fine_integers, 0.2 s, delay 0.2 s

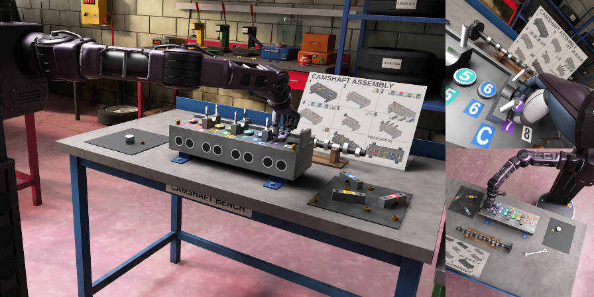R 421 -634 117, 1 4 -100, 96 -29 0, 28, tips 12 17 104, 20 57 105, 6 59 106, -9 36 47, -18 35 43. Base. Camera -723 -892 445, 89 34 -31, 37 -93 5
42092,-63422,11717,-25041,-18519,-595,2767,1215,1747,10438,2030,5693,10525,616,5854,10609,-883,3596,4717,-1829,3467,4299,0,0,0

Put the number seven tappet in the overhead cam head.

41953,-63377,13031,-25041,-18510,-603,5275,1216,674,10438,2032,7160,10523,560,7153,10499,-883,3446,5176,-1782,3318,4714,-5,-8,-3
